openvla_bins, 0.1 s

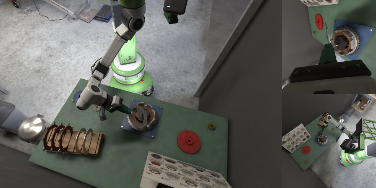R -68 95 832, 74 43 51, -67 41 62, 2. Base. Camera 970, 1 -51 -86

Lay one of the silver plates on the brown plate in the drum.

134 125 144 133 135 119 0 128 128 128
